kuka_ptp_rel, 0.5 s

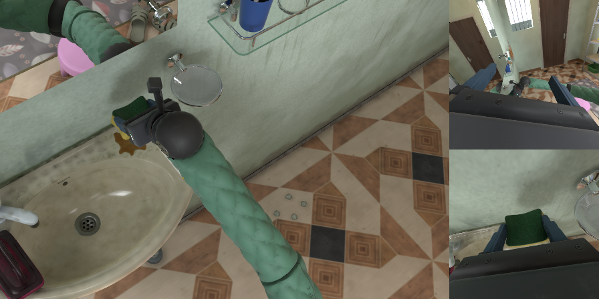R joints 52 30 -39 111 -126 75 10, 841 -48 1064, 55 54 -63, 71 -71 0, 71. L joints 92 50 -35 144 -109 64 30, 468 75 1485, 64 -77 -7, -72 -56 -42, 110. Torso joints 649. Camera 198 -239 2083, 50 -1 -87, 14 -99 9

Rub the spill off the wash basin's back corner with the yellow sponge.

R: PTP_REL {A1 -7.16, A2 -0.85, A3 -2.70, A4 0.28, A5 -6.50, A6 -5.65, A7 -0.43}
R: GRIP(70.0)
L: PTP_REL {A1 0.12, A2 -0.04, A3 0.01, A4 -0.11, A5 0.11, A6 0.05, A7 -0.04}
SET_torso({t1 -1.2})
